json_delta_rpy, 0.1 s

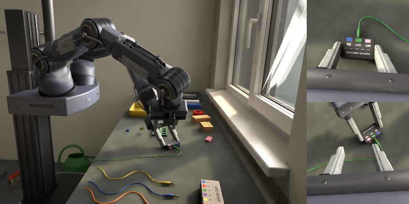R 547 -398 118, -10 64 -76, 99 15 0, 50. L 568 -310 22, 45 -54 -71, -77 -64 0, 59. Camera 556 -1163 391, -6 97 -24, 100 7 2

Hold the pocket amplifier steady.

{"left": {"position": {"x": 3.6, "y": -1.7, "z": 0.0}, "rotation": {"roll": 0.1, "pitch": 0.0, "yaw": 3.4}, "grip": 0.45}}
